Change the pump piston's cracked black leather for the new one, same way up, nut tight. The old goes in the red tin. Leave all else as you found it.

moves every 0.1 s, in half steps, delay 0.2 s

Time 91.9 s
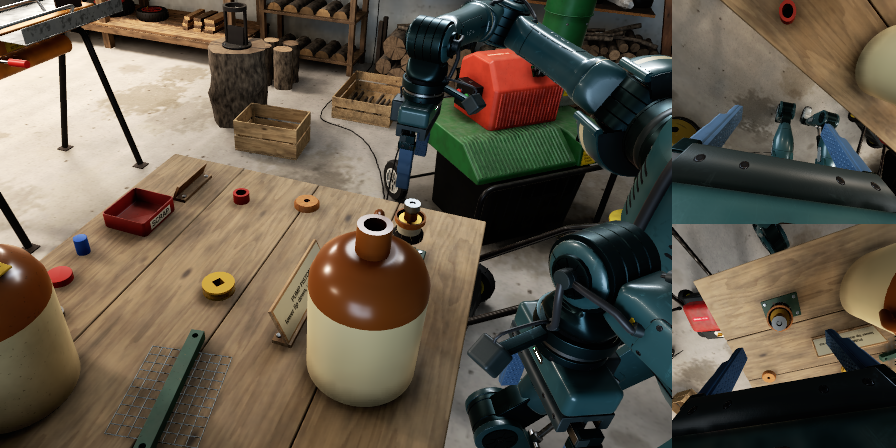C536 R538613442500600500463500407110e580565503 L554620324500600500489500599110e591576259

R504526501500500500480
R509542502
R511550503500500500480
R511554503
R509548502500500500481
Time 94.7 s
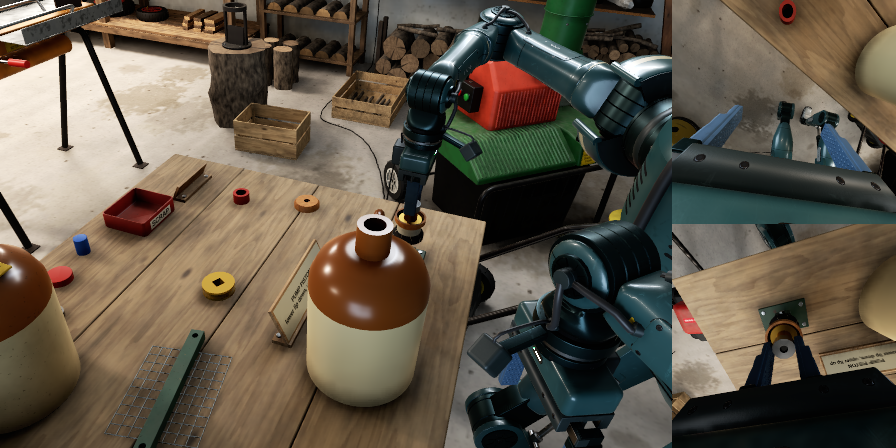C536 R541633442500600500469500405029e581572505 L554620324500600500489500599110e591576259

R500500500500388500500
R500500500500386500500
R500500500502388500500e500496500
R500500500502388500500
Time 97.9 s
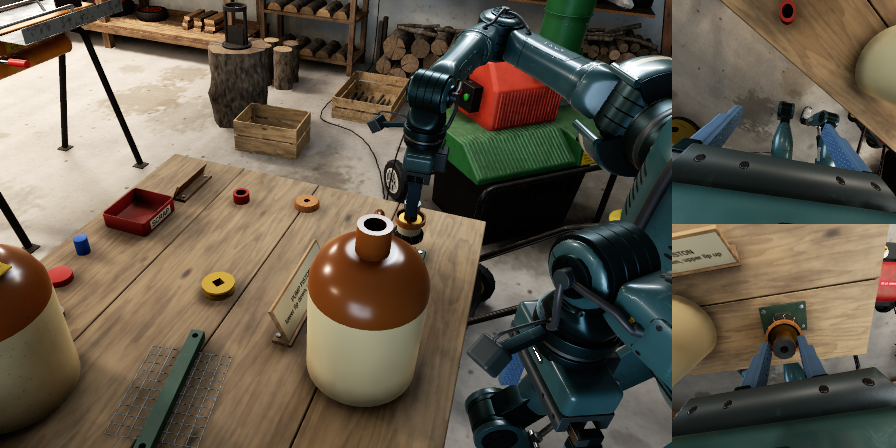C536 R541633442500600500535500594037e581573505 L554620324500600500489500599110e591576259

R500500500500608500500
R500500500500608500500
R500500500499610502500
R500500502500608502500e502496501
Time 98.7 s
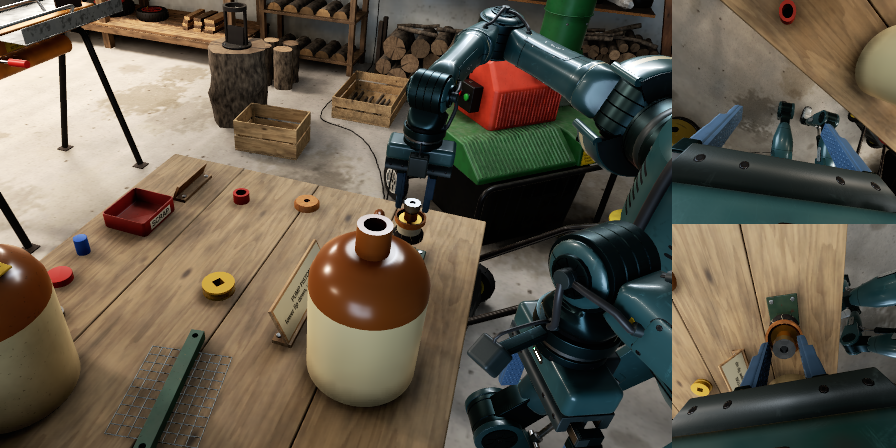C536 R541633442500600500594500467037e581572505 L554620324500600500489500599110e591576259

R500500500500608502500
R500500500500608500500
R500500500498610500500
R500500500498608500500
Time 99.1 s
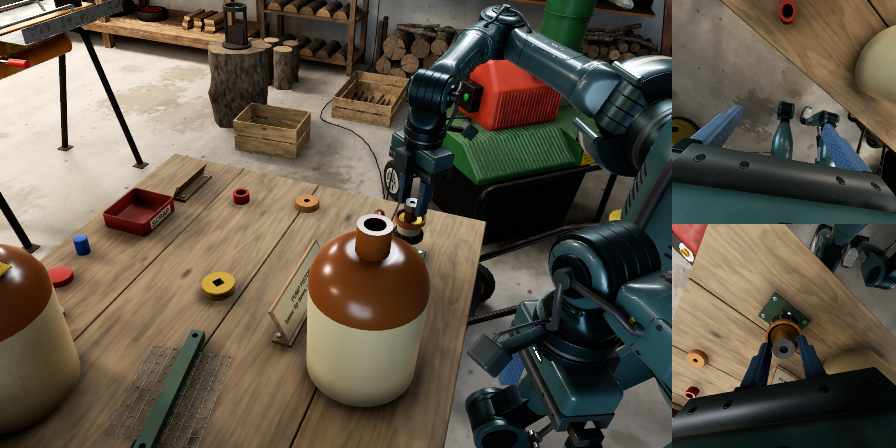C536 R541633442500600500544500410037e581571505 L554620324500600500489500599110e591576259

R500500500500610500500e500494500
R500500500500610500500
R500500500500610502500
R500500500500608500500
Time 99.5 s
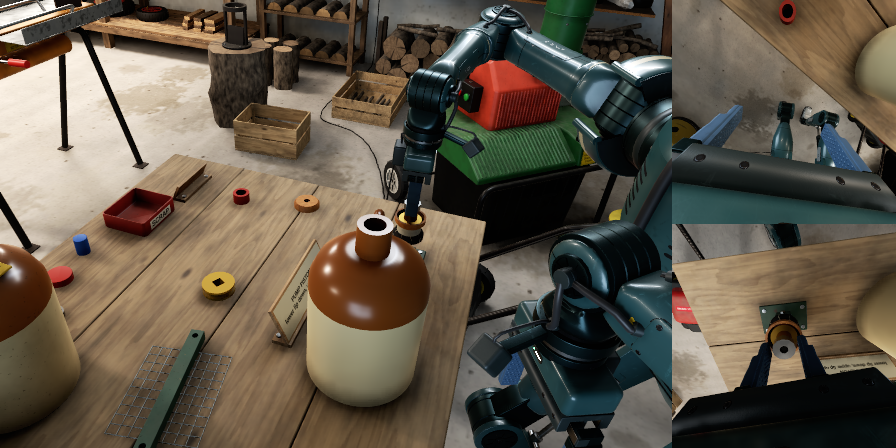C536 R541633442500600500468500405037e582572505 L554620324500600500489500599110e591576259

R500500500500608500500
R500500500500608500500e500494500
R500500500500608502500
R500498500500602502481
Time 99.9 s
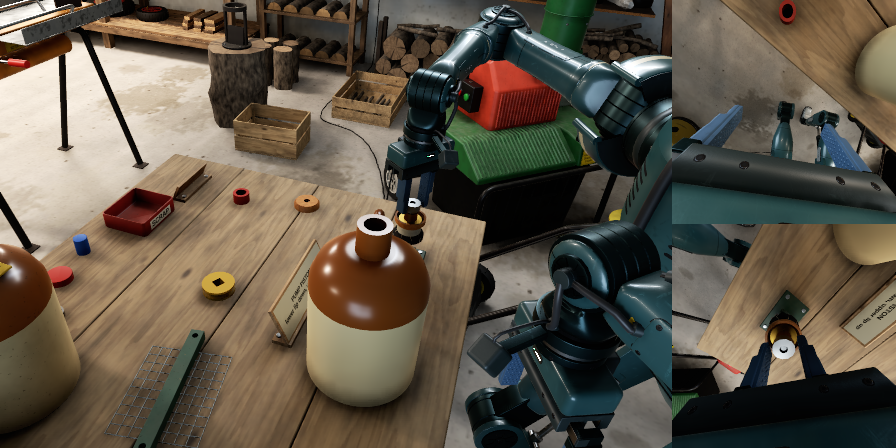C536 R541633442500600500411500454037e581572505 L554620324500600500489500599110e591576259

R500500500500562500500
R500500500500510500500
R500500500500452500500
R500500500500412498500e502496501
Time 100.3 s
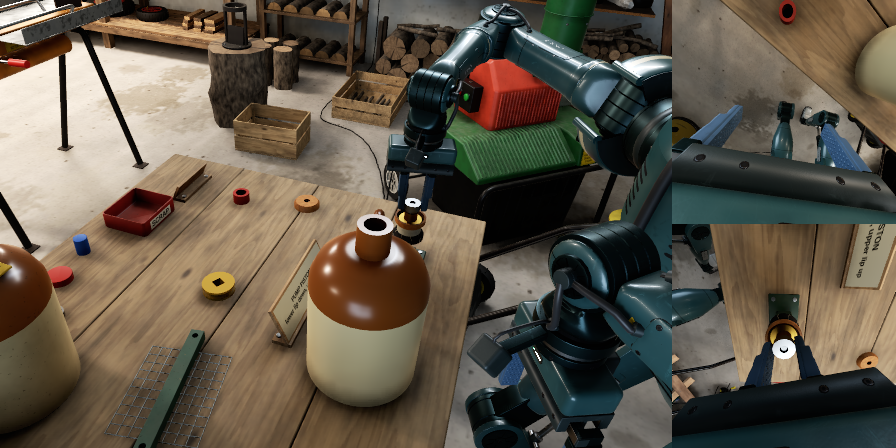C536 R541633442500600500400500508029e581571505 L554620324500600500489500599110e591576259

R500500500500394498500
R500500500500392498500
R500500500501392498500
R500500500502390500500
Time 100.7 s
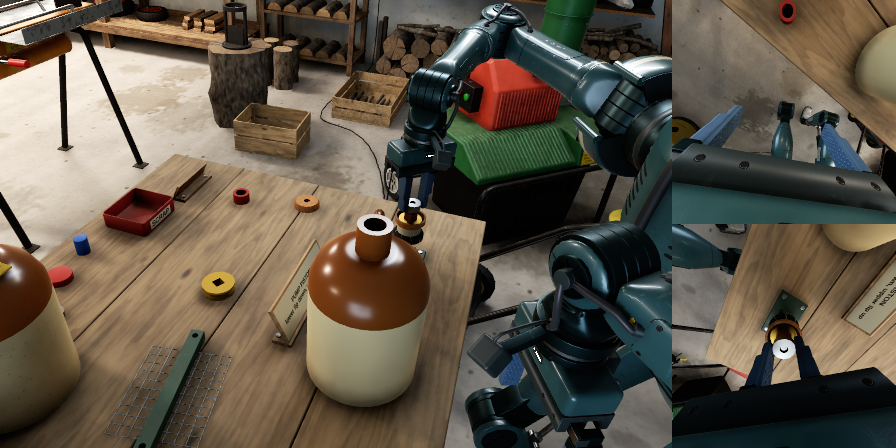C536 R541633442500600500413500450029e582571505 L554620324500600500489499599110e591576259

R500500500502390500500e497496497
R500500500502392500500
R500500500502392500500
R500500500502390500500
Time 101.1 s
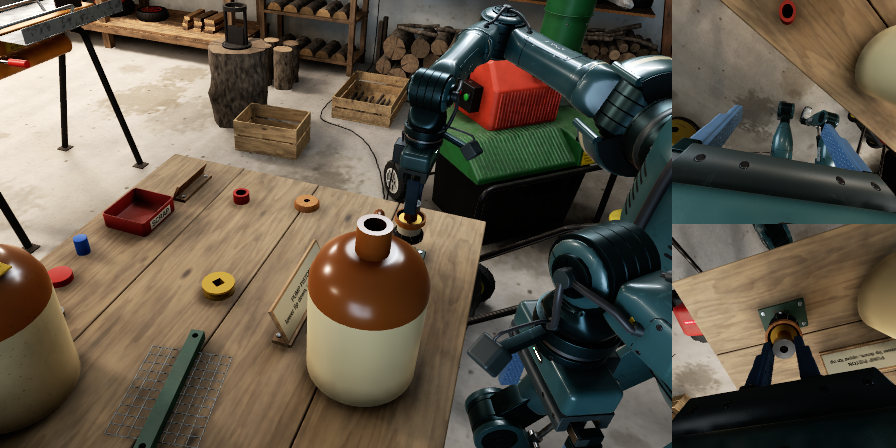C536 R541632442500600499473499404029e582572505 L554620324500600500489500599110e591576259

R500500500502392500500
R500500500504392499500e495496497
R500500500504390499500
R500500500502390500500
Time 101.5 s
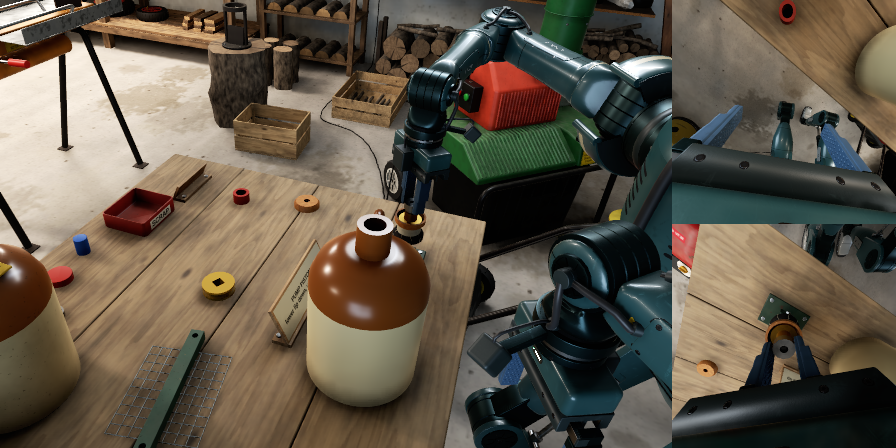C536 R541632442500600499548499412029e582572505 L554620324500600500489500599110e591576259

R500500500502392500500
R500500500502390500500e498500499
R500500500502390500500
R500500500500390500500
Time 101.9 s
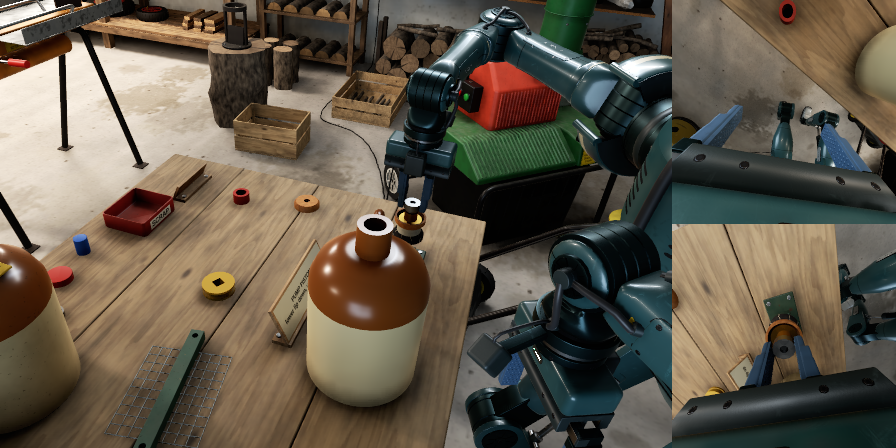C536 R541632442500600500596500471029e582573505 L554620324500600500489500599110e591576259

R500500500500392500500e500500498
R500500500500392500500
R500500500502392500500
R500500500502390500500e497496497
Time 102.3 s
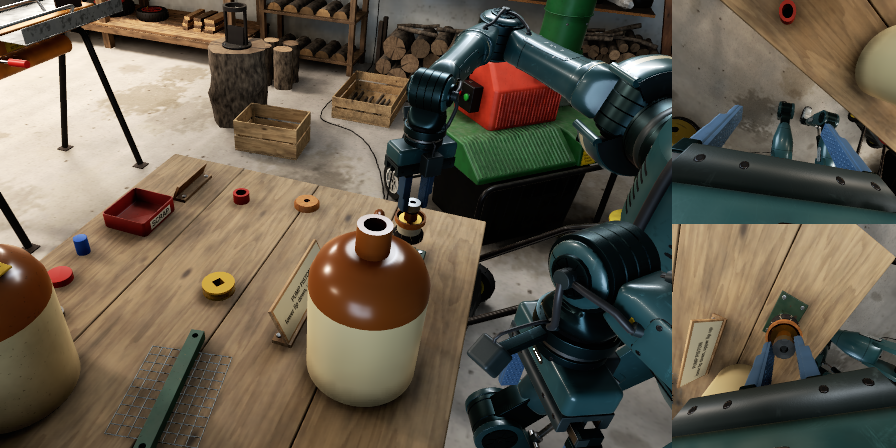C536 R541632442500600500588500547029e582573505 L554620324500600500489500599110e591576259

R500500500501390498500
R500500500501390498500
R500500500502392500500
R500500500502390500500
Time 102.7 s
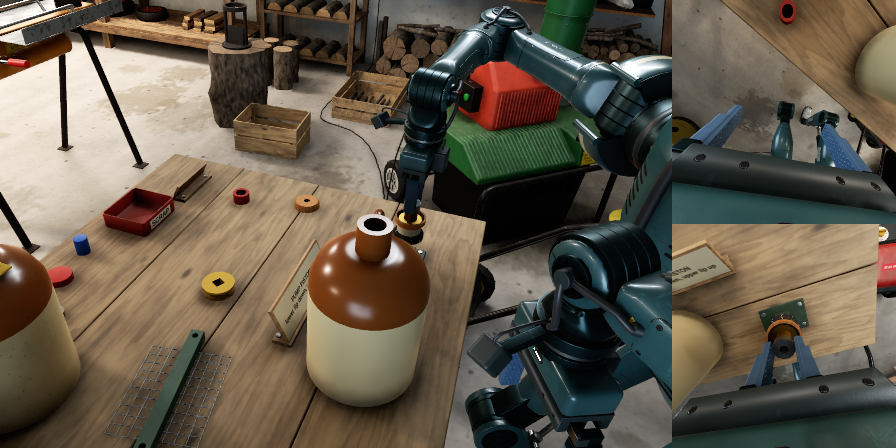C536 R541632442500600499530501595029e582572505 L554620324500600500489500599110e591576259

R500500500502392500500e497494497
R500500500502398500500
R500500500502434500500
R500502500502474500500
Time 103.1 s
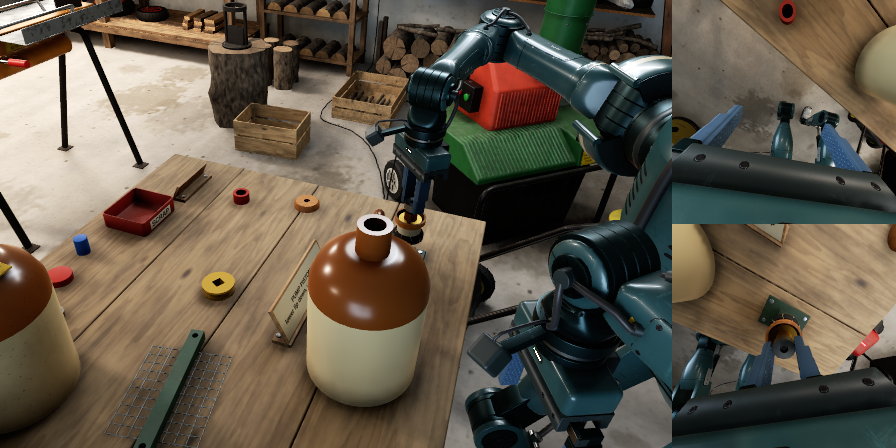C536 R541632442500600499455501589029e582573505 L554620324500600500489500599110e591576259

hold
hold
R500502500502506500510
R500502500502518500508
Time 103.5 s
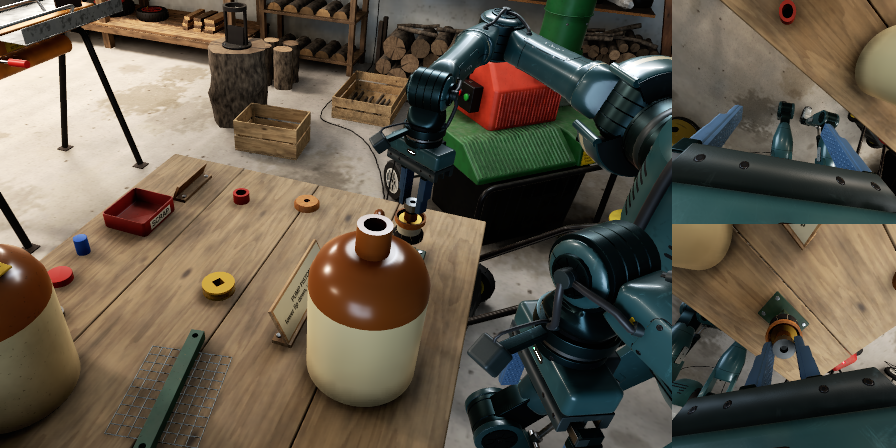C536 R541632442500600499438501578029e582573505 L554620324500600500489500599110e591576259

R500500500502552501500
R500498500500586502500
R500500500499604502500
R500500500498608500500e502496501
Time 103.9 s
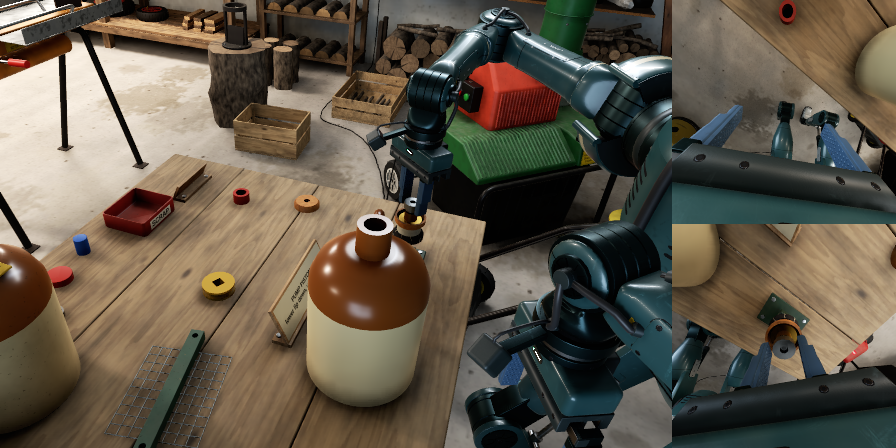C536 R541632442500600500459500591037e581573505 L554620324500600500489500599110e591576259

R500500500500608500500
R500500500500610500500
R500500500500610500500
R500500500498610500500e502498501
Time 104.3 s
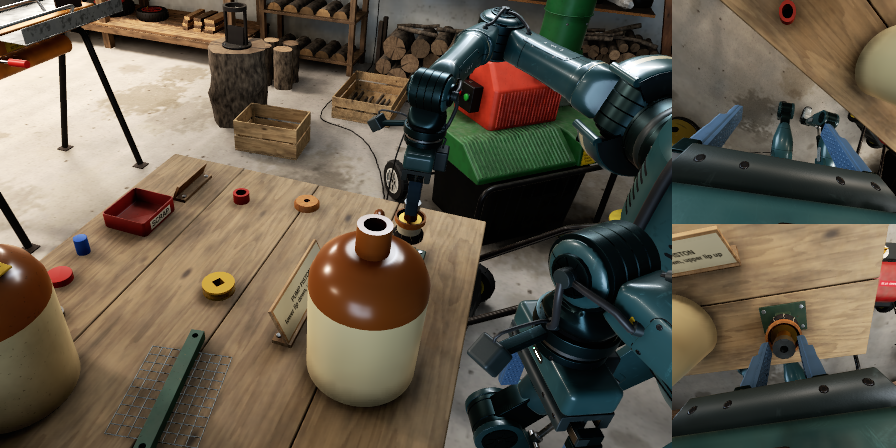C536 R541632442500600500534500594037e581572505 L554620324500600500489500599110e591576259

R500500500499608502500
R500500500500608502500
R500500500500608500500
R500500500498608500500e499492496
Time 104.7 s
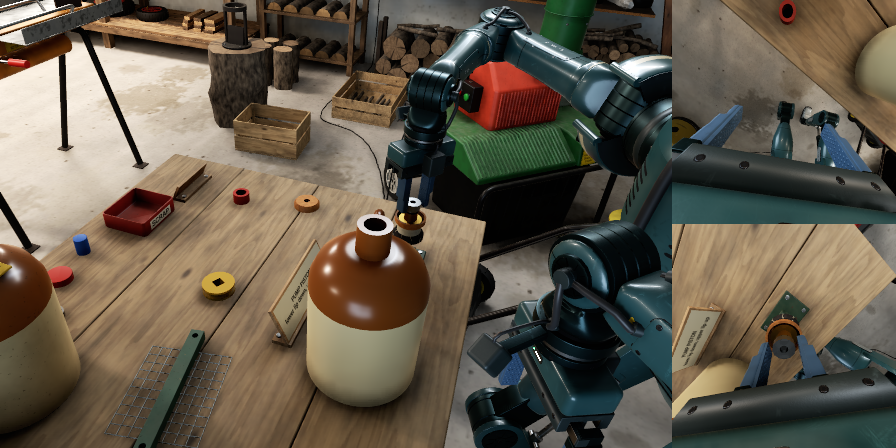C536 R541632442500600500590500543037e582572505 L554620324500600500489500599110e591576259

R500500500498608500500
R500500500500608500500
R500500500500608500500
R500500500500608502500
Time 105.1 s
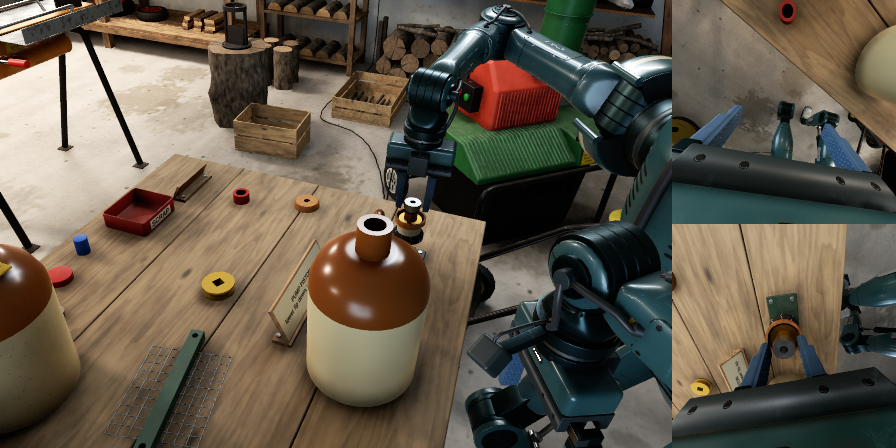C536 R541632442500600500594500466037e582572505 L554620324500600500489500599110e591576259

R500500500500610502500e500496500
R500500500500608500500
R500500500498608500500
R500500500498610500500
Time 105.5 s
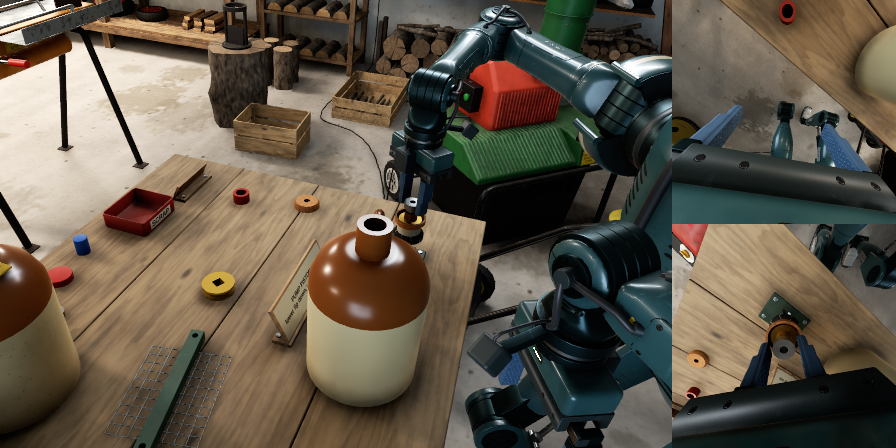C536 R541632442500600500544500410037e581572505 L554620324500600500489500599110e591576259

R500500500500608502500e500492498
R500500500500610500500
R500500500500610500500
R500500500500610500500
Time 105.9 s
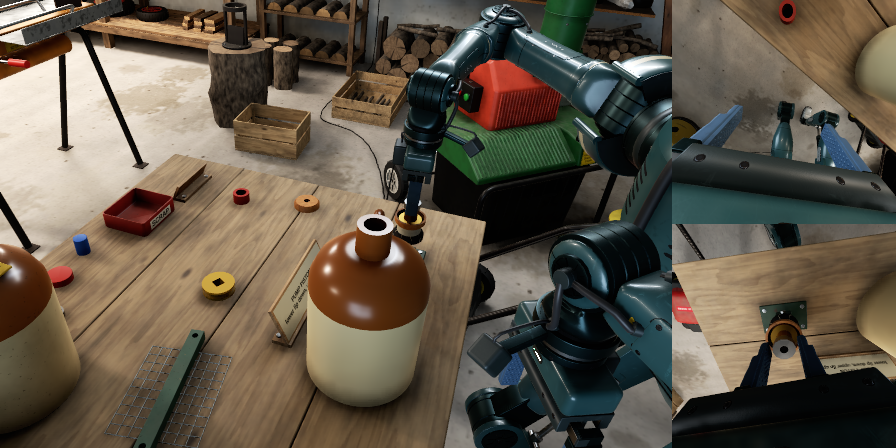C536 R541632442500600500469500405037e582571505 L554620324500600500489500599110e591576259

R500500500500608502500
R500500500500608502500e500496500
R500500500498610500500
R500500500498600500481
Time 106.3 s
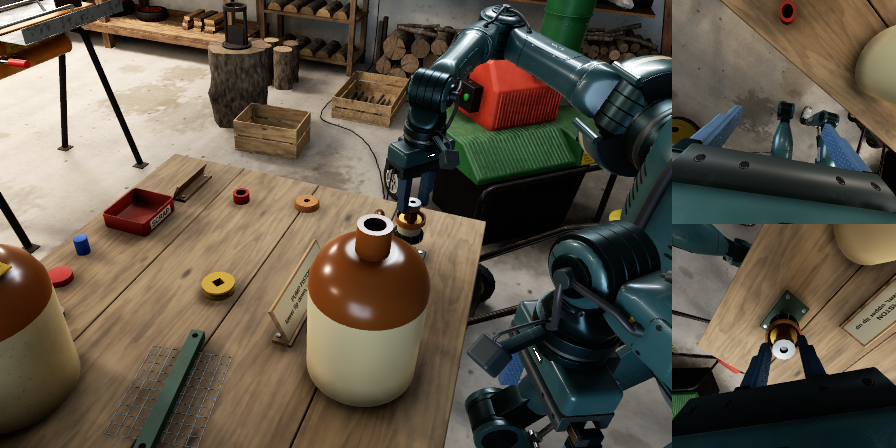C536 R541632442500600500411500455037e581571505 L554620324500600500489500599110e591576259

R500500500500560500500
R500500500500510500500
R500498500500452500500
R500498500500412500500e500498498
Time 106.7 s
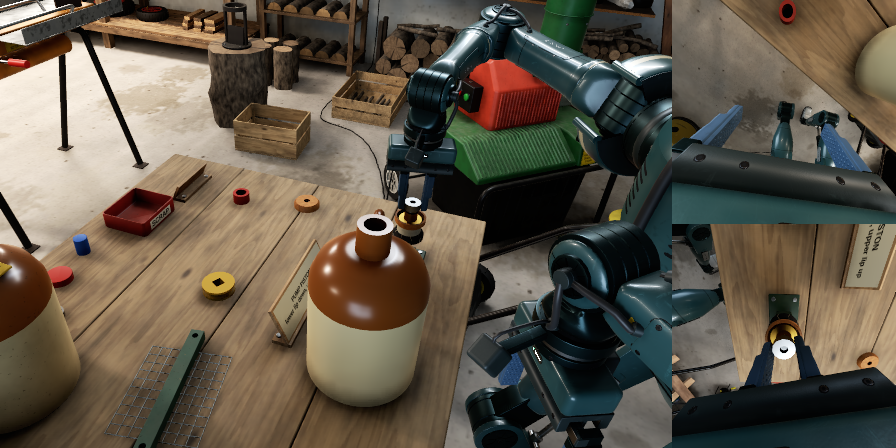C536 R541632442500600500400500509029e582571505 L554620324500600500489500599110e591576259

R500498500502396500500
R500498500502392500500
R500498500502392500500e500496500
R500498500501390498500
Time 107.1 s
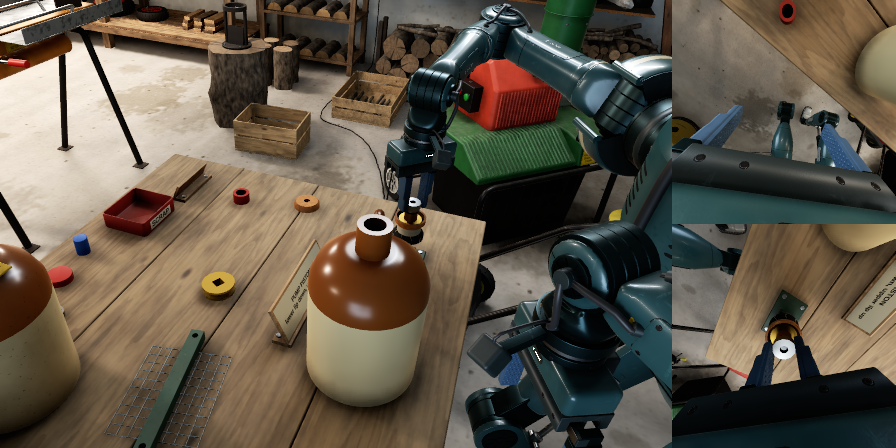C536 R541632442500600500413500451029e582571505 L554620324500600500489500599110e591576259

R500498500501390498500
R500498500501390498500
R500498500502390500500
R500498500502392500500e500496500
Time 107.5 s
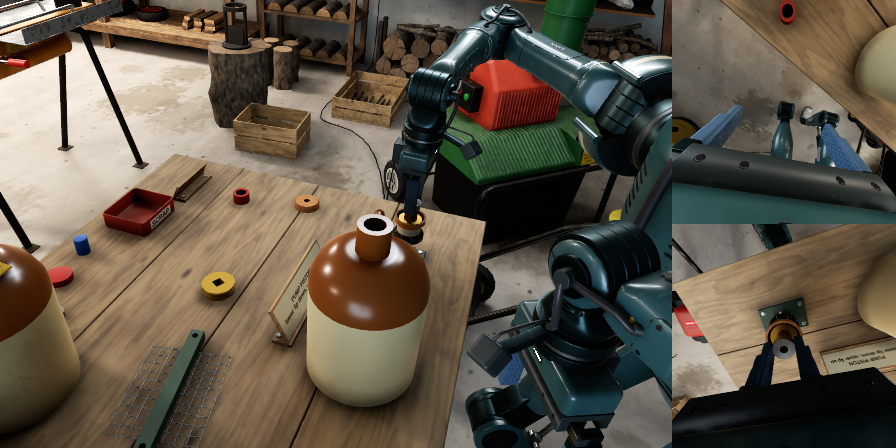C536 R541632442500600500473500404029e582571505 L554620324500600500489500599110e591576259

R500498500502392500500
R500498500502390500500
R500498500502390500500
R500498500502390500500
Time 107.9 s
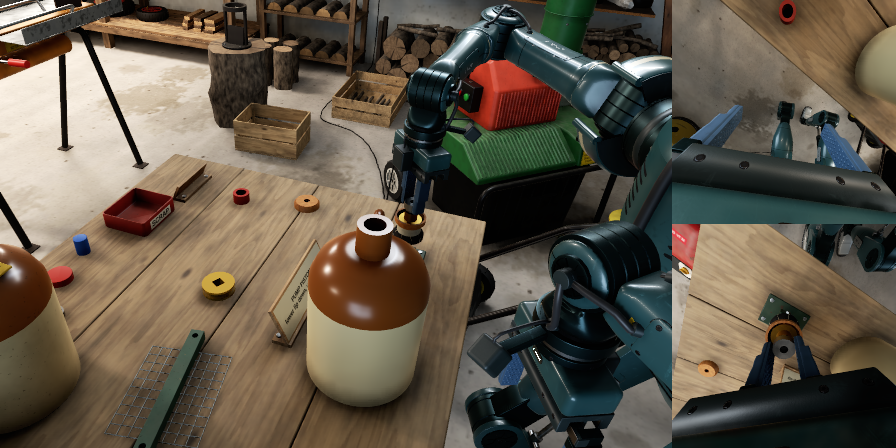C536 R541632442500600499548499412029e582572505 L554620324500600500489500599110e591576259

R500498500502390500500e498498499
R500500500502390500500
R500500500502390500500
R500500500502392500500e500500502
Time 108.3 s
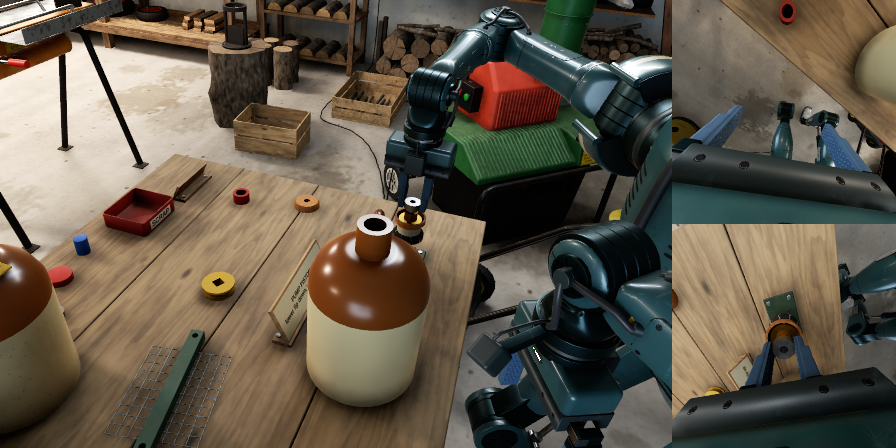C536 R541632442500600499596500472029e582572505 L554620324500600500489500599110e591576259

R500500500500390500500
R500500500500390500500
R500500500502392500500e500496500
R500500500502392500500
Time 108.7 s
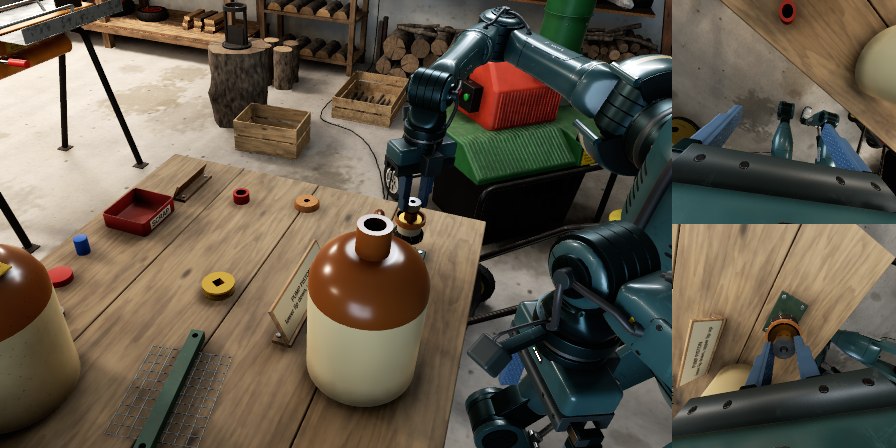C536 R541632442500600500588500547029e582573505 L554620324500600500489500599110e591576259

R500500500502392500500
R500500500502390500500
R500500500502392500500
R500500500501392498500e498496499
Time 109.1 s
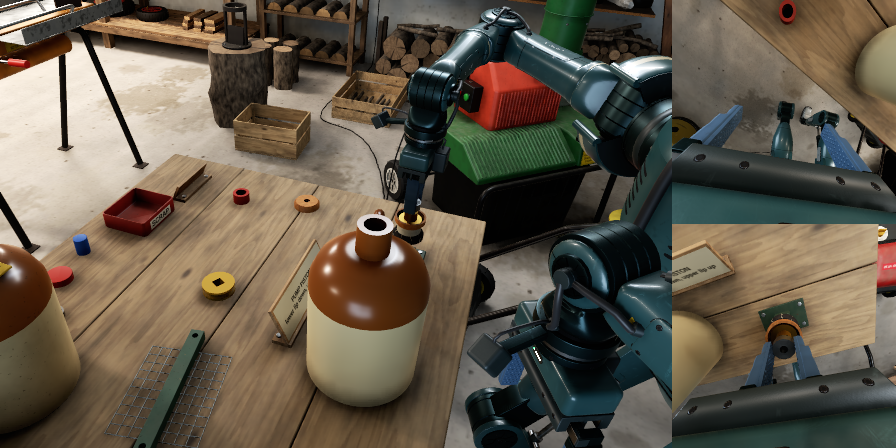C536 R541632442500600500530501596029e582573505 L554620324500600500489500599110e591576259

R500500500501392498500
R500500500502398500500
R500500500502432500500
hold
